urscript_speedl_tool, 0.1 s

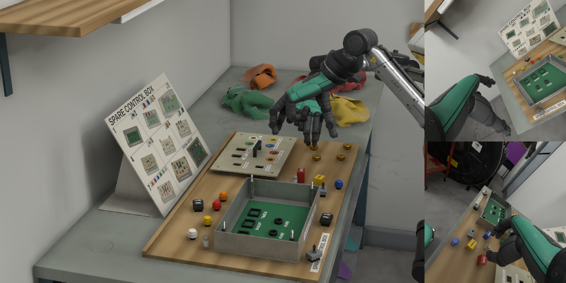R 267 750 1804, -5 99 -12, -39 -13 -91, 34, tips 15 22 124, 24 70 126, 6 71 125, -10 40 66, -22 39 60. L 181 541 1355, 0 100 0, 95 0 -31, 96, tips 15 12 123, 23 -106 124, 6 -106 125, -10 -40 66, -21 -39 60. Base. Camera 898, -1 38 92, 100 2 0

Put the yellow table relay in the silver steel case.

speedl(in_tool([0.021, 0.015, 0.074, -0.18, 0.23, -1.48]), a=5) # right
rq_move(180) # right
set_thumb([0.000, 0.030, -0.005]) # right
set_index([-0.005, -0.028, -0.010]) # right
set_middle([-0.005, -0.018, -0.010]) # right
set_ring([-0.003, -0.001, -0.019]) # right
set_little([0.004, 0.000, -0.009]) # right
speedl(in_tool([0.000, 0.000, 0.000, 0.00, 0.00, 0.00]), a=5) # left
rq_move(0) # left
set_thumb([0.000, 0.000, 0.000]) # left
set_index([0.000, 0.000, 0.000]) # left
set_middle([0.000, 0.000, 0.000]) # left
set_ring([0.000, 0.000, 0.000]) # left
set_little([0.000, 0.000, 0.000]) # left
set_base([0.000, 0.000, 0.00])
